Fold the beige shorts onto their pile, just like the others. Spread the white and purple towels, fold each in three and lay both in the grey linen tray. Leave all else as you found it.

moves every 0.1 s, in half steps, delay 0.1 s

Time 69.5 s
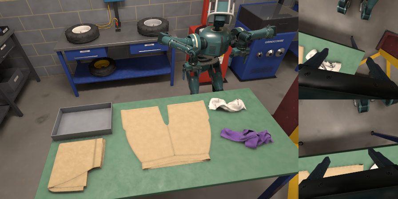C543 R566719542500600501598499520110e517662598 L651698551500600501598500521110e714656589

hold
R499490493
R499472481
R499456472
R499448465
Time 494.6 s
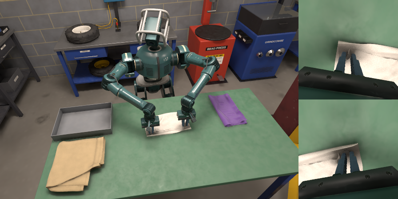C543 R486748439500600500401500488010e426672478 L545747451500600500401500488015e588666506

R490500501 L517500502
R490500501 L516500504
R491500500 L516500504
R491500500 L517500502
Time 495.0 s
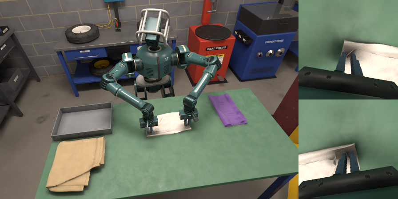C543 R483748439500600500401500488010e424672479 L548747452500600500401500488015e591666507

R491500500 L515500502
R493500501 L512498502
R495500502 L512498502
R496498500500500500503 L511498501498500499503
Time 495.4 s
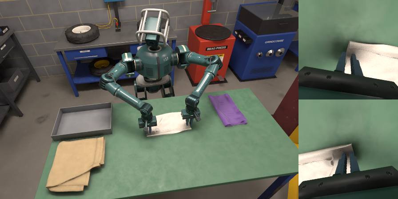C543 R482748439500600501401500488010e422672479 L552747452500600500401500488015e593666509

R496490500 L506494501
R497482501500500500503e500484504 L504486502
R499478502 L503480504
R500476504500500500505 L501478503503500499505
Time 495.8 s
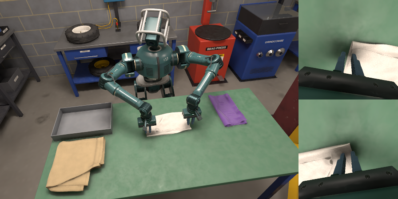C543 R481746439500600501401500488016e422670480 L553746452500600499401500488018e594665510

R499474506 L501478503
R499476506500500500506 L498478504500500500505
R503476506 L494478506e497482505
R507476508500500500505 L487478507500500500505
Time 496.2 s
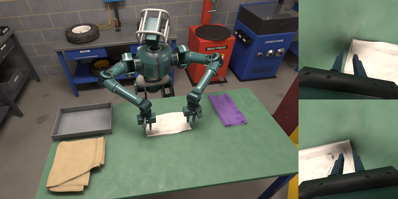C543 R481742440500600500401500488025e421667481 L553742453500600500401500488027e594662511

R511478513 L481480506
R515482515500500500505 L478482506500500500504
R516484516 L474484506
R518486517500500500503 L472486505500500500503
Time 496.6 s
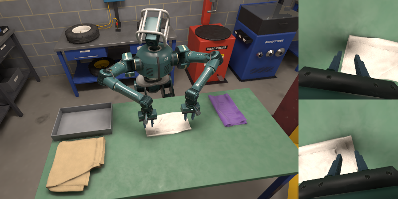C543 R483736443500600500401500488037e421664482 L550736454500600500401500488037e593659512

R516490516 L474488506
R514492512 L479492505
R510496508 L487496502
hold
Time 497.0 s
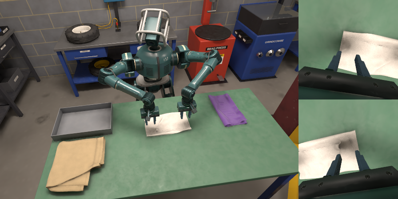C543 R486734446500600500401500488040e423663482 L544734456500600500401500488040e590657511

hold
hold
R505506503 L498508499
R511514506 L496516498
R512522507 L495522497
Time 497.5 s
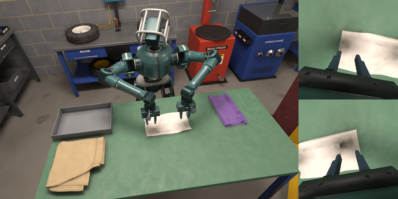C543 R487734446500600500401500488040e423663482 L543734456500600500401500488040e590658510

R511526509 L495526497
R508530507 L495528497499498502500
R505532503 L496530498
R504530500 L496530500
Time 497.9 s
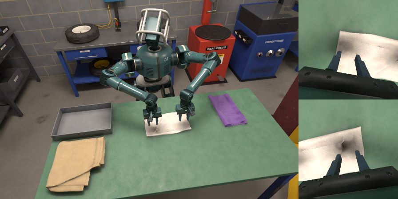C543 R490739448500600500401500488040e425665481 L543739455500600500401500488040e589660509

R504528502 L498528499
R500526500 L498526499
R500522500 L498522499
R500512500 L500512500
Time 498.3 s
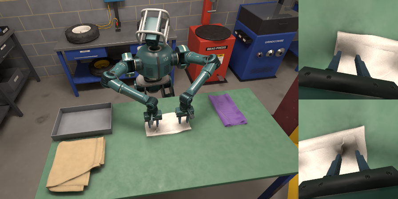C543 R490746448500600500401500488040e426668479 L542746455500600500401500487040e588663507

hold
hold
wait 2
R500502500 L500502500
R500506500 L500506500
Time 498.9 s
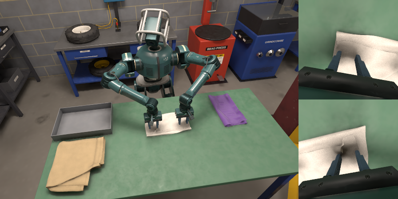C543 R490747448500600500401500488040e426668479 L542747455500600500401500487040e588664507

R500508500 L500508500
R501508498 L500506500
R500508500 L500506500
R500508500 L500506500
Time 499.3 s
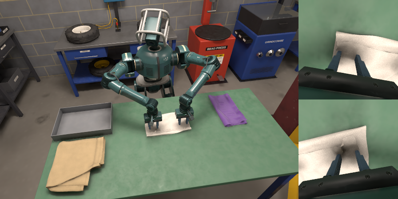C543 R490749448500600500401500488040e426669479 L542749455500600500401500487040e588665507

R500508500 L500506500
R500508500 L500508500
hold
hold
R500508500
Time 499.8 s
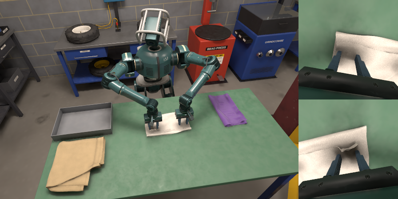C543 R490749448500600500401500488040e427669479 L542749455500600499401500487040e588665506

R500508500500500500495 L500506500502500501495
R502508501 L497506501
R504508500503500499490 L496506500499500502495
R504508500 L494506499
R504508500500500500496 L494506499502500501495
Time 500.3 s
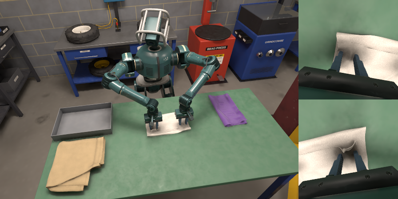C543 R490749448500600500401499488031e427670479 L542749455500600500401500487032e588665506

R506508501
R505508503501498498495 L496506500502500501495
R505508503 L493508501
R504506500500500500495 L493506501500500500496
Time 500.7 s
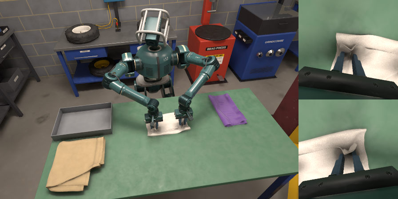C543 R492749448500600500401500488022e428670479 L541749455500600500401500487022e587665506

R506508501
R506508501500500500495 L496508500499502502494
L494506499
R504508502503500499496 L496506500502500501496
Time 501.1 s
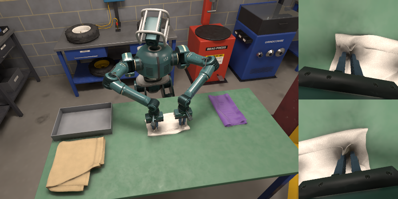C543 R493749448500600499401500488013e428670478 L540749455500600499401500488014e586665506

R506508501 L493508501
R506508501500500500497 L493508501502500501497
R506508501
L496508500
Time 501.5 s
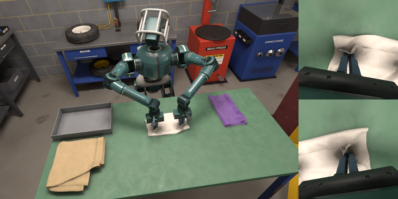C543 R493749448500600500401500488005e429670478 L539749455500600500401500488007e586665505

R506508501503500499495 L494506499
L493508501
R504506502
R504508502500498500500 L497506501
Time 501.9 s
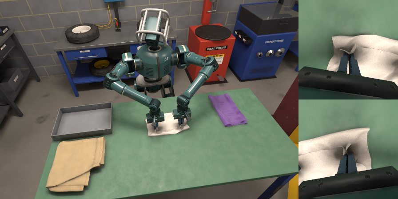C543 R494749448500600500401500488002e430670478 L538749454500600500401500488007e585666505

hold
R502506501
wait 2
R502502501 L500502500
R500498500 L500498500
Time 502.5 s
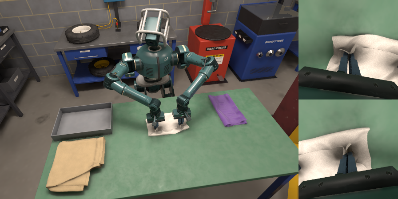C543 R494749449500600500401500488002e430670478 L538749454500600500401500488007e585665505

R500492500 L500492500500500500490
R500486500 L500486500
R499482502 L500484500
R499484502 L502484501
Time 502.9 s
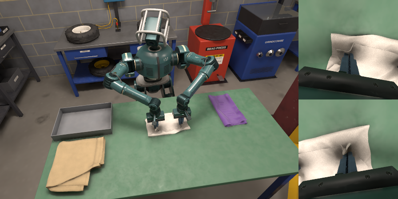C543 R494747449500600500401500488002e430669478 L538747454500600500401500488002e585665505

R500484500 L502484501
R500484500 L500486500
R498486499 L500488500
R498490499 L500490500
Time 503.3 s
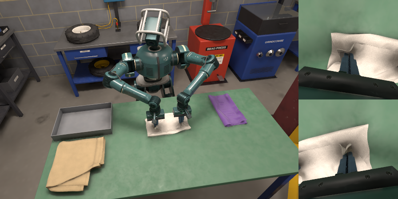C543 R494744449500600500401500488002e429667479 L538744455500600500401500488002e586663506

L500494500
hold
hold
R502508501 L501508498
R502514501 L501514498
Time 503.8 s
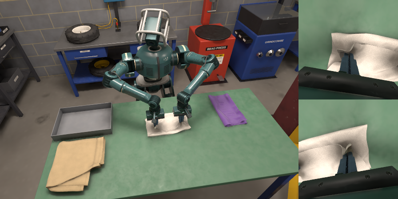C543 R494743449500600500401500488002e429667479 L538743455500600500401500488002e586662506

R500518500 L500518500
R501518498 L500518500
R501518498 L500518500
R501516498 L500516500498500499500
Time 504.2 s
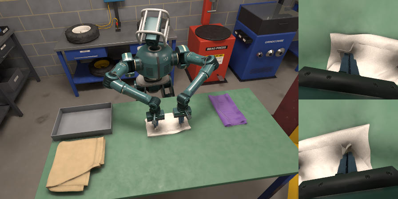C543 R494746449500600500401500487002e429669479 L538746454500600500401500488002e586664506

R500510500 L500510500
hold
hold
hold
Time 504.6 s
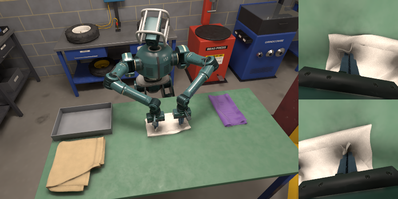C543 R494748448500600500401500487002e430670478 L538748454500600499401500488002e585665505

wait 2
R500502500 L500502500
R500504500
R500506500 L500504500
R500506500
hold
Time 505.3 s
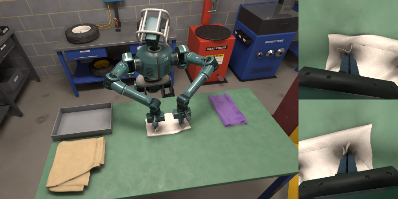C543 R494749449500600500401500487002e430670478 L538749454500600499401500488002e585665505

R500504500
R500506500
R498504499500502500510 L502504501500500500510
R496504500500502500507 L504504500500500500507
R494504499500500500508 L507502499500500500506
R494504499 L504498500
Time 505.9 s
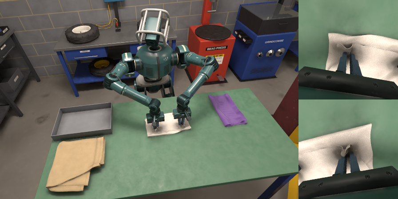C543 R494749448500600500401500488011e429670478 L538749455500600500401500488011e586665505

R491502500500500500507 L504498500500500500507
R491502500 L504498500
R492502498500500500506 L506498501500500500505
R494502499 L506500501
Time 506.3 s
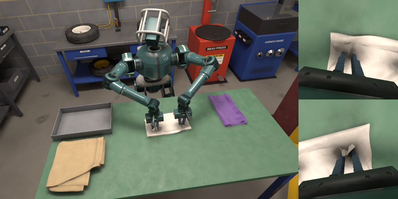C543 R493749448500600500401500488020e428670478 L540749455500600499401500488018e587665506

R491502500500500500506 L505500498500500500505
R491502500 L505500498
R494502499500500500506 L506500501500500500505
R494502499 L506500501
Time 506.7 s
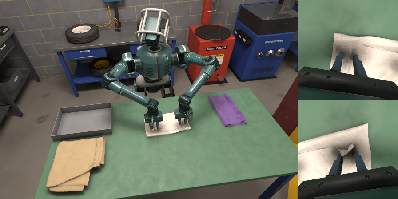C543 R491749448500600500401500488032e427670479 L541749455500600499401500488028e587665506

R492502498500500500506 L504500500500500500505
R492502498 L504500500
R492502498500500500506 L506500501500500500505
R491502500 L507500499
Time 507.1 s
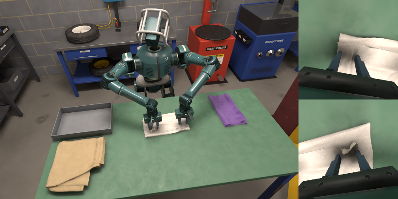C543 R490749448500600500401500488044e425670479 L542749455500600499401500488038e588665507

R494500499 L504500500
R498496499
hold
R500502500
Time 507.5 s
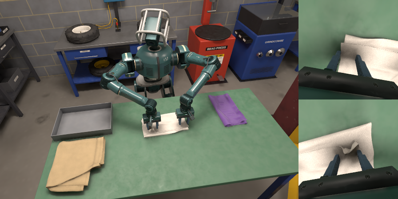C543 R489749448500600500401500488050e424670479 L543749455500600499401500488043e589665507

L500502500
hold
hold
hold
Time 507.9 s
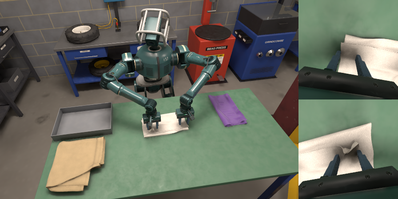C543 R489749448500600500401500488050e424670479 L543749455500600499401500488043e589665507

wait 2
R500498500502500492500
R500496500502500485500
R499494502502500480500
R499494502503500481500
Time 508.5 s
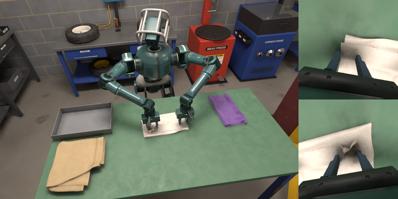C543 R489749448506600501401506488050e421671480 L543749455500600499401500488043e589665507

R498494499503500481500
R498494499503498481500
R498496499502500488500
R500498500500500496500
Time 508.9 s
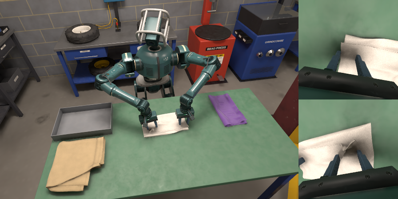C543 R488747448520598503403520488050e414674482 L543749455500600499401500488043e589665507

hold
hold
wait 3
R501502498 L500502500
R501504498
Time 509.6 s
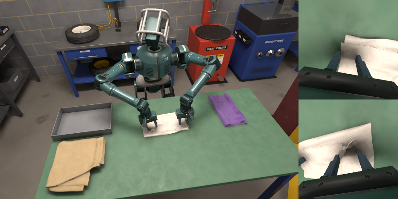C543 R488747448522597503403522488050e413674482 L543749455500600499401500488043e589665507

R502506501 L500504500
R502506501 L500504500
L500504500
L500504500
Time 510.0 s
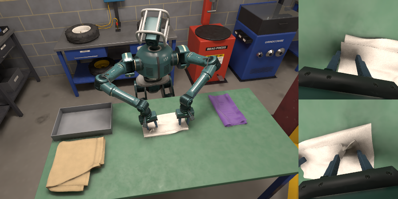C543 R489748448522598503403522488050e413674482 L543749455500600499401500488043e589665507

L500504500
R500506500
R496506498
R492506498
R490506497
R490506497
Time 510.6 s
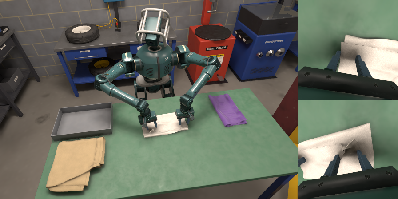C543 R488748448522598503403522488049e413674482 L543750455500600499401500488043e589665507

R489508496
R487508495
R487508495
R488508498
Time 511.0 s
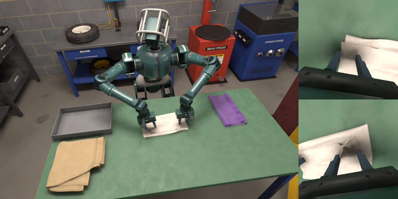C543 R486748447522597503403522488049e412675483 L543750455500600499401500488043e589666507

R488508498
R487508495 L503504499501500498500
R487510495
R486510497
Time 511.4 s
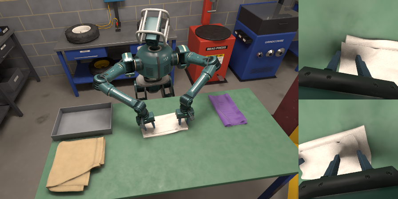C543 R484748446522597503403523488049e411675483 L543750455500600499401500488043e589666507

R484510496
R486510497
R490510497
hold
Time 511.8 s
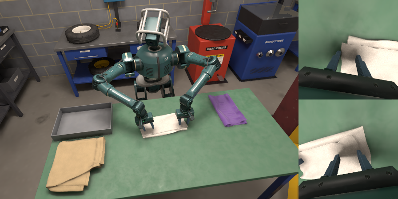C543 R483748445523597503403523488049e409675484 L543749455500600499401500488044e589666507

hold
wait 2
R493500501500500509500 L503494499
R493490501498500515500 L503484499
R497478501498500517500 L500474500
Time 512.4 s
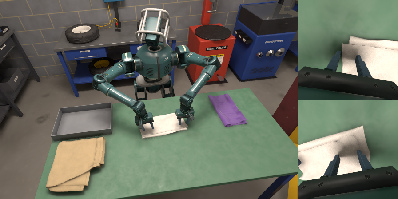C543 R482747445518598503402519488050e410675483 L543749455500600500401500488043e589665507

R497472501498500520500 L499470502501500498503
R497476501497500521500 L500474500
R497482501497498521503 L500478500502502501500
R496484503498488515500 L500482500502512501500
